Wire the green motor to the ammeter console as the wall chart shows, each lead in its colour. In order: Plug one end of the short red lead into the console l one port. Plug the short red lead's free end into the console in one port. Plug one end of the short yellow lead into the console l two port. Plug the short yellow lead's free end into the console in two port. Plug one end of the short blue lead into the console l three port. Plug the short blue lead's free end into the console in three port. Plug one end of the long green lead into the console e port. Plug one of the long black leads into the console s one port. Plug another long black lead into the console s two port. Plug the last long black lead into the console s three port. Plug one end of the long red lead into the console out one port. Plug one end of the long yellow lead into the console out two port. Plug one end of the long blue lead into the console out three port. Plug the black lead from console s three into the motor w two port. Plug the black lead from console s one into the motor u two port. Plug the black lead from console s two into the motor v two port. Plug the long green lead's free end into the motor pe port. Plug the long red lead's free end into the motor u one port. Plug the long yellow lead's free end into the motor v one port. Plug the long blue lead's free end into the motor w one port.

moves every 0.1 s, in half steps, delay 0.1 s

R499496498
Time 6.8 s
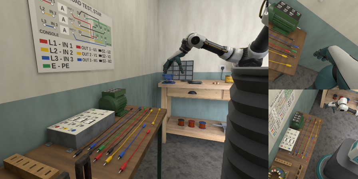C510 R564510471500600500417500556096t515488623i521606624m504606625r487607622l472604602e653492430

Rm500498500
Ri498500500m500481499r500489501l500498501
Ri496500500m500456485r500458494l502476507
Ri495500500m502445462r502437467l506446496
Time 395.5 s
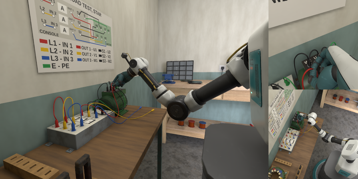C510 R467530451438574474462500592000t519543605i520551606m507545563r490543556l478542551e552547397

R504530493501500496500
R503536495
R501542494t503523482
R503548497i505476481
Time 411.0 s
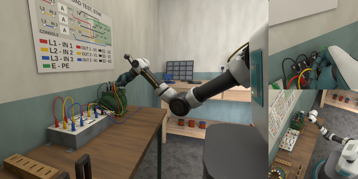C510 R470532460437574475462499592000t518537605i520549605m506544571r490540563l479540557e556544403

R502542499m500500497l500500498
R503544497m500500497r500500497l500500498
Rm500500497l500500498
Ri505478483m500500497r500501497l500501498
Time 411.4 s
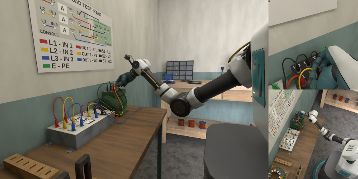C510 R470532460436573476462497592000t519538605i520549605m507544568r490540560l479540555e557545403

Rm500500497l500501498
Rm500500497r500501498l500501498
hold
hold
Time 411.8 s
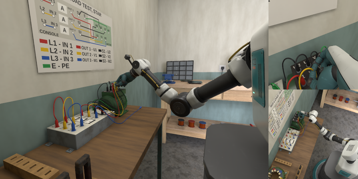C510 R470532460436573476462497592000t519538605i520549605m507544563r490541557l478541552e557545403

R500546498m500501499r500501499l500501499
R500546500
R500548500
R502550500t503526481r500501499
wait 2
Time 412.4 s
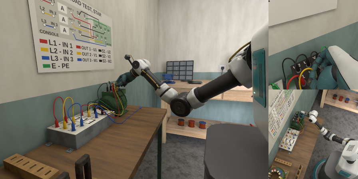C510 R470532460436573476462497592000t519537605i520549605m507545562r490542556l478542551e557545403

R500552498
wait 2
R500540500t503524484i504481486m500500501r500500501l500499501
R502530500t501513493i501493495m500499505r500500503l501498502
R505514503t499499500i498508502m500497508r500498508l500499505
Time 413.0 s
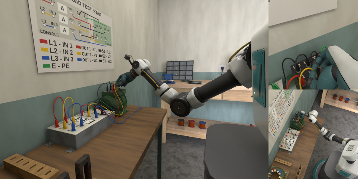C510 R470532460437574476462498592000t519538605i520549605m507545563r490543556l478541551e557545403

R509500504t499493502i498514503m500499507r500498505l501499505
R519492507t499492502i498515504m500500506r500499503
R527484507t499493502i498513503m500500503r500500502l500500502
R532474506502498499500t500498500i499504501m500500504l500500502
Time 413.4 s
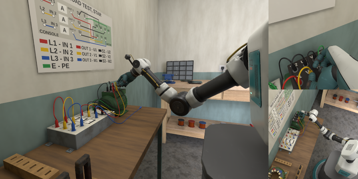C510 R473532462438575474462500593007t518531607i518563608m507543572r490541562l479540556e557544404

R533474506505496495500i500499500r500500502
R537488507513492491500r500500502
R543506509518486484500t500501500l500500501
R547522512522482479500i500499500r500500502
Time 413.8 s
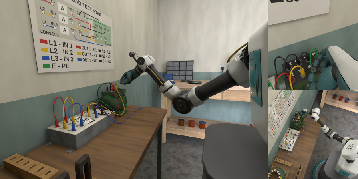C510 R481530465445580477457496590008t518530606i518564608m507543575r490541565l478540558e563543409

R548528514524482477500
R546534513525482475500l501499501
R544534513525480475500
R542534514527480476500
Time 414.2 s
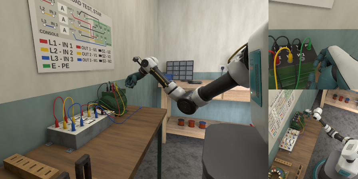C510 R490536468460590485446490583007t518531607i518563608m507543575r490541566l479539559e568545411

R539534516527480476500
R537534517525480475500
R534534519525480475500
R532534520527480476500
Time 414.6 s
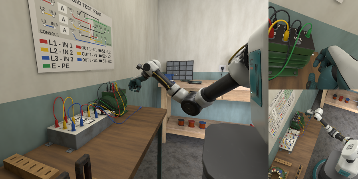C510 R499544472477597497432487572007t518531607i518563608m507543575r490541566l479539560e574546412

R528534519527480476500
R526532519527482476500
R524532520525482475500
R519534521525480475500
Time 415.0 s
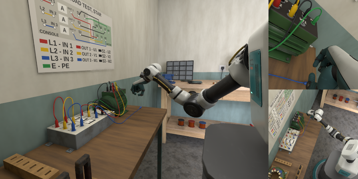C510 R505551478494599514421487560007t518531607i518563608m507543575r490541566l479539560e577548411

R517534525527480476500
R516534527527482476500
R514534526527482476500
R510534525525480475500
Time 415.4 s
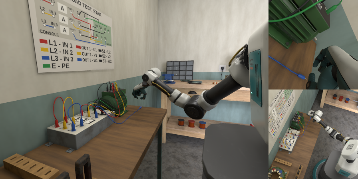C510 R509559484508595531412492546007t518531607i518563608m507543575r490541566l479539560e577550409

R509530523522482479500
R506520518518486484500
R503512511513492489500
R501504504
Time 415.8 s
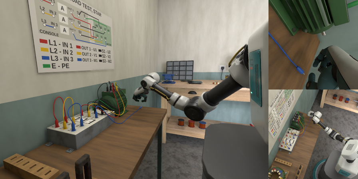C510 R511565489516587546406499535007t518531607i518563608m507543575r490541566l479539560e576552407

R500498500502498499500
hold
hold
R501508496
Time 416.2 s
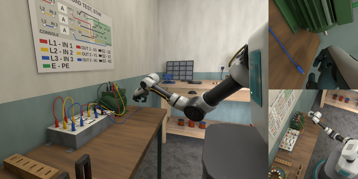C510 R511565490517586547406500534007t518531607i518563608m507543575r490541566l479539560e576552407

R499522496
R499538496
R499542496502500500500
R499540496
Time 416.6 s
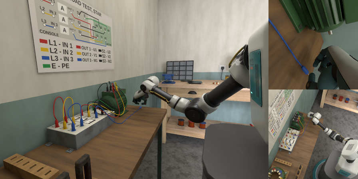C510 R511571490517586547406500534007t518531607i518563608m507543575r490541566l479539560e576553406

R499530496
R501520496
R501512496t500504500i501495500
R500506498i500495500
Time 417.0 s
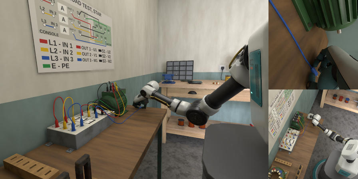C510 R510577490517586548406500534007t518531607i518563608m507543575r490541566l479539560e577556404

R500508498t500504500
Ri500495500
Rt500499500
Rt501499499i500499499m500500499r500500499
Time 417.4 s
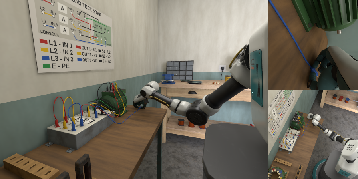C510 R510577490516586548406499534001t517535606i518558607m507543575r490541566l479539560e577556404

Rt501504498i501496498m500500497r500500497l500500498
Rt501508496i501493496
R503502495t502512494i502489495m500500497r500500497l501500497
R503496495t502512494i502488494m500500497r500500497
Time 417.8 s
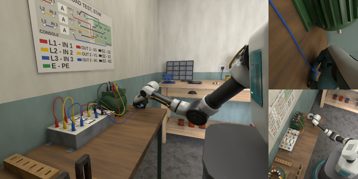C510 R510577490516586548406499534000t517535605i519558606m507543572r490541564l479539558e577555404

R503480495498502501500t502513493i503486493m500500497l501501497
R499460496497502503500t502514493m500500497r500500497
R491436494492506506500t501510495i502490495m500500497l500500498
R484420490486510513500t501506497i501494497m500500497r499500497l500500498
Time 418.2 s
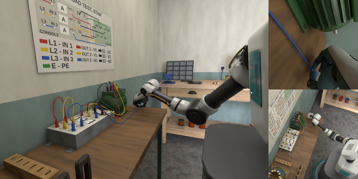C510 R510573489516587546406498535000t517535606i519557607m507543568r491541561l479540555e577555404

R479412486481514520500m500500497l500500498
R473410483476514523500m500500497r500501497l500501498
R471412483473516524500r500501498
R469416482473518524500
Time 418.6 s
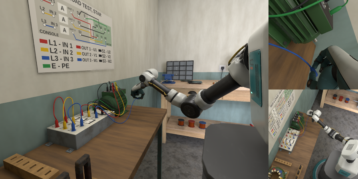C510 R505556486507595532411492544000t518535606i519557607m507543564r490541558l479540552e572549409

R471422483473518524500m500501499r500501499l500501499
R470428480473516524500
R472434481475516525500
R471440483475518527500t500506497m500501499r499501499
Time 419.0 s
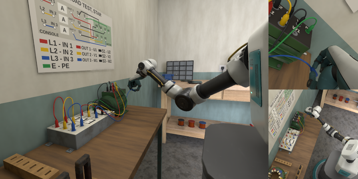C510 R498542482493599514419486557001t518535606i519557607m507544563r490542556l478542551e566541413

R469446482475518527500
R471454483473516524500
R470458480473516524500
R471464483475516525500
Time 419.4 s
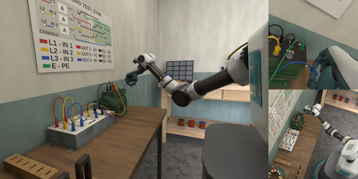C510 R491532479476597497429485569001t518535606i519557607m507545562r490542556l478542551e563536414

R470470480475516525500
R470476480475518527500
R470480480473518526500
R469488482473516524500
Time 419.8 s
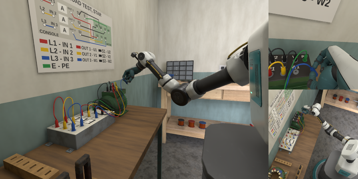C510 R483526474455588483443487581001t517535606i519557607m507545562r490542556l478542551e561535414

R469494482473516524500
R470500480475518525500
R472504481475518525500
R473508483475516525500
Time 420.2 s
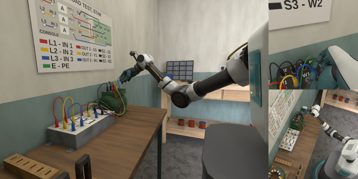C510 R477526471441577475454493588001t517535606i519557607m507545562r490542556l478542551e561537413

R477510484481512520500
R483508487486510515500
R490504491492506508500
hold
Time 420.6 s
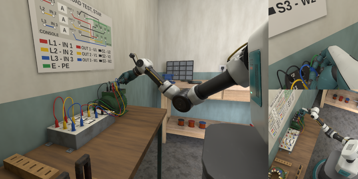C510 R472528469429564471462499592001t517535606i518557607m507545562r490542556l478542551e562541410

hold
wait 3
R503500497501500502500
R505506495500500506500
R508510494500500508500
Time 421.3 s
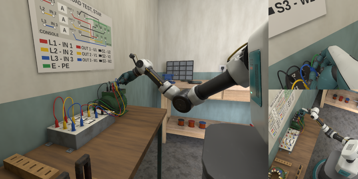C510 R472528469428564471462499593001t517535606i518557607m507545562r490542556l478542551e562542409

R507510496500500508500
R503506497
R499504498
R496504499
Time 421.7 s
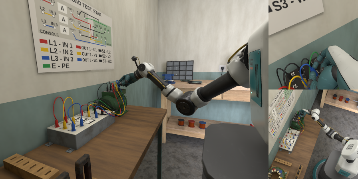C510 R473530468425560471462497593001t517535606i518557607m507545562r490542556l478542551e566545409

R496506499
R498504500
R500502498
R506502500502500499500
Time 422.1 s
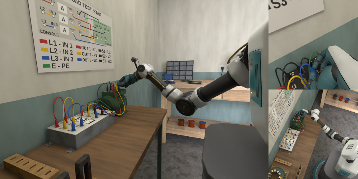C510 R472532469425560471462497593001t518535606i519557607m507545562r490542556l478542551e566545409

R512502501503500495500t500507497i501492496r500501500
R510502500t500509496i502491495
R507504498t500511495i502489494
R503504497t501512494i503488493
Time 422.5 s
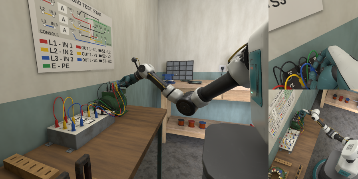C510 R473532469427562472462497592001t518535606i519557607m507545562r490543556l478542551e567546409

Rt501514493i503487492
Rt501515492i503486491
hold
hold
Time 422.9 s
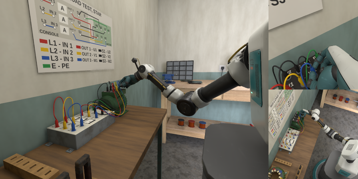C510 R474533469427562472462497592001t518535606i519557607m507545562r490543556l478542551e567546409

R501504496t502520488i504482487
R500508498t502521487i504481486
R500512498t502522486i504479485
R501516496
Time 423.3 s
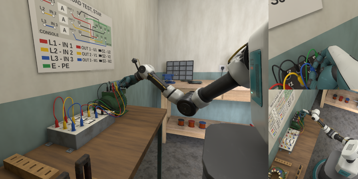C510 R474534469427562472462497592001t518535606i519557607m507545562r490543556l478542551e568546409

hold
hold
hold
R499510496t500512494i502489494
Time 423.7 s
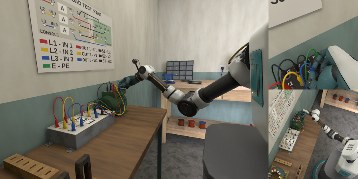C510 R474534469426562473462496592001t519535606i519557607m507545562r490543556l478542551e568547409

R499506496t499500500i500499500
R499496498t500498500i499502500
R499488498t500496500i496504500
R499480496502500492500
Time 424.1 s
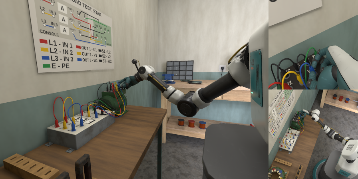C510 R474535469427562472462497592002t518534606i520558608m507545562r490543556l478542551e567546409

R500474494504500483500
R498470493506500477500t500501500i499502500m500499504r500499502l500499502
R498472493506500477500t499505500i500495500m499498512r500497510l501497509
R497478495i500495500
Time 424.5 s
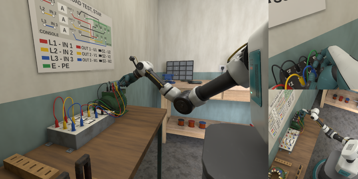C510 R473531469435571474462499592005t518532606i519561608m507544565r490542557l478541552e560541409

R501486496501500494500t499504500
R502494499t500503500i500495500r500500502
Ri500495500
Rt500502500
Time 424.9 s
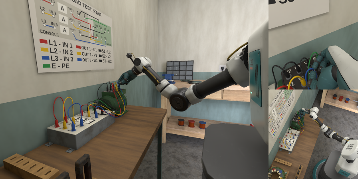C510 R474529469438574474462500592000t517537606i519555608m506543574r490540566l479539560e558540409

R499498496t500503500i501495499
R499502496t500504500i501495499
R500506498t500505499i501495498
R501514496t500501499i500498499
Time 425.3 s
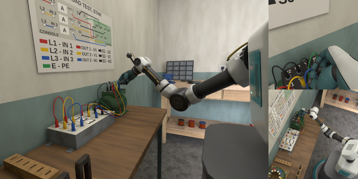C510 R473530469438574475462500592000t518538607i519552609m506543574r490540566l479539560e558540409

R501522496t501512492i502489492m500501498r500500499l500501498
R501528496t503521485i505481485m500500497r500500497l501500497
R501532496t504527479i506476479m500500497l501500497
R501534496m500500497r500500497l501500497
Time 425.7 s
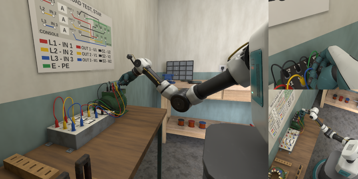C510 R473531469437574475462499592000t518539605i520551606m506544572r490540565l479539558e559541408

R500540498t504526481i506476481m500500497r500500497
R502542499t503525483i505476483m500500497l500500497
R502544499m500500497r500500497
Rm500500497l500501498
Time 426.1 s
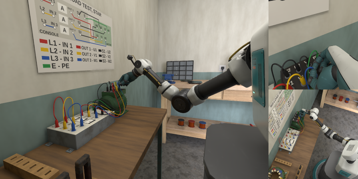C510 R474532468436573476462497592000t519540604i520551605m506543569r490540561l479539555e560542408

Rm500500497r500501497l500501498
Rm500500497
R501544496r500501498l500501498
Rm500501498r500501498
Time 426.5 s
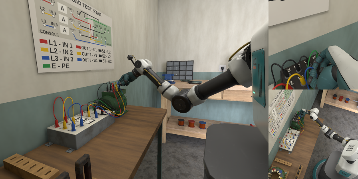C510 R474532468436573476462497592000t519540604i520551605m506544564r490541557l478540552e560542408

Rl500501499
Rm500501499r500501499l500501499
R500540498t503522486i505479486r500501500l500501500
R500532498t501511494i502491495m500499504r500500503l501499503
R502520499t499496501i499506501m500499506r500498508l501498507
R506506501t499491503i498512503m500499509r500499506l500499505
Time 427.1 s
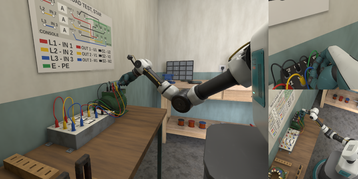C510 R474532469437573475462498592000t519540604i520551605m506544564r490542557l478541552e560542408

R513496505t499489504i498513504m500500507l500499503
R521490505t498489504i498512504m500500505r500500502l500500502
R528478503502500500500t498495502i499503501
R533476500502498499500t499500500i500499500r500500502l500500502
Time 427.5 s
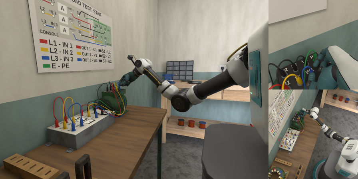C510 R476532470438574474462500592008t518530607i518564608m506543573r490541563l478540557e561541410

R543482492505496495500r500500502
R554498480511492490500
R569518470516490483500
R580532460519486480500
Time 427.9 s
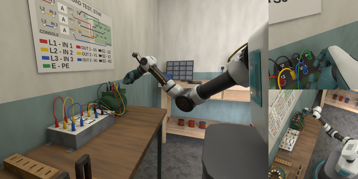C510 R484529469441577476460498591008t517530607i518564608m506543574r490540566l478540559e568543412

R583540455522486479500
R579540456522486479500
R565534463517488482500
R548524473512490486500
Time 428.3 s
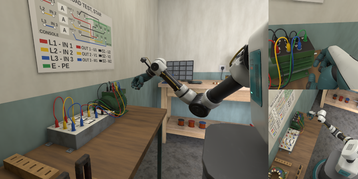C510 R501538461455588484451491587008t517530607i518564608m506543574r490540566l478540559e586550413

R529514484506494493500
hold
R501498496
hold
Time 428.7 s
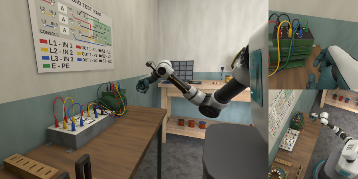C510 R508542458461591487446489584008t517530607i518564608m506543574r490540566l478540559e596550413

hold
hold
hold
hold
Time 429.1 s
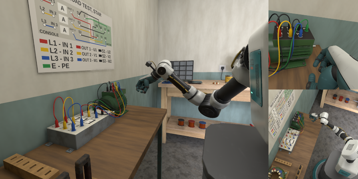C510 R508542458461591487446489584008t517530607i518564608m506543574r490540566l478540559e596550413

hold
hold
hold
hold
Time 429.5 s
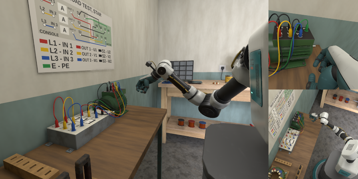C510 R508542458461591487446489584008t517530607i518564608m506543574r490540566l478540559e596550413

done
